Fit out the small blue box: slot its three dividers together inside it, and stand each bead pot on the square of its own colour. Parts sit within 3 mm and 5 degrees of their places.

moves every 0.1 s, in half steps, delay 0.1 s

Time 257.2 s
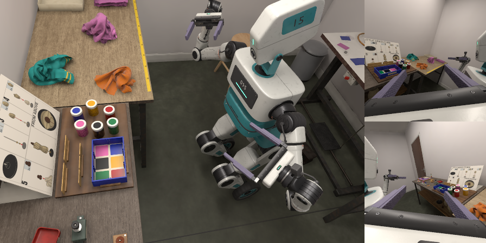C552 R546680515469507405411532532128e560750577 L572681377430507571564460566128e648743349

hold
R500496500 L500496500
R500484500e500484500 L500484500e500484500
R500470500e501470498 L500470500e499470502
R500458500e500458500 L500458500e500458500
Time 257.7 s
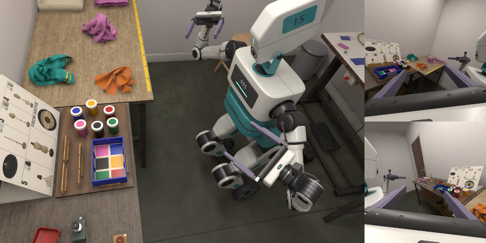C552 R546676515469507405411532532128e560746577 L572677377430507571564460566128e647739349

R500450500e498450506 L500450500e501450496
R500450500e498450506 L500450500e501452496
R500454500e499456504 L500454500e499456497
R500460500e500460500 L500460500e500460500
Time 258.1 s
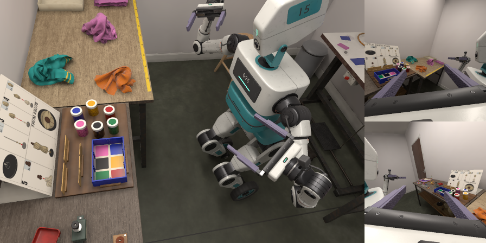C552 R546665515469507405411532532128e560735578 L572666377430507571564460566128e647728348

R500462500e501462498 L500462500e499462502
R500462500e501462498 L500462500e499462502
R500460500e500460500 L500460500e500460500
R500462500e500462500 L500460500e500460500
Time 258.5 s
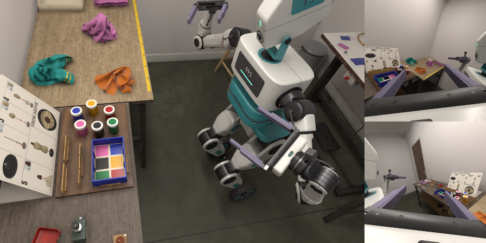C552 R546656515469507405411532532128e560726578 L572657377430507571564460566128e647719348

R500464500e501464498 L500464500e499464502
R500472500e503472490 L500472500e500472506
R500486500e503486490 L500486500e500484506
Re502496494
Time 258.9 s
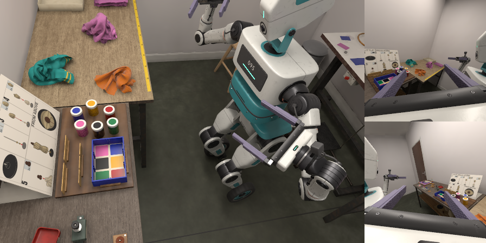C552 R546650515469507405411532532128e560721577 L572651377430507571564460566128e647713349

hold
hold
hold
R500498500 B500500504
B501500514
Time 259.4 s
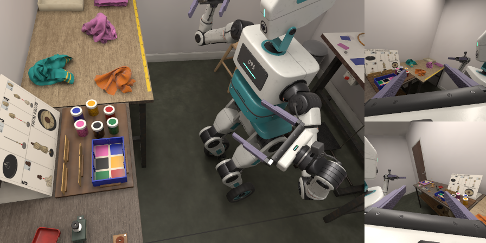C552 R546650515469507405410532531128e560721576 L572652377430507571563460566128e648713349

B502500528
L501500498 B503500540
L503500499 B503500550
R499500497 L503500499 B504500559
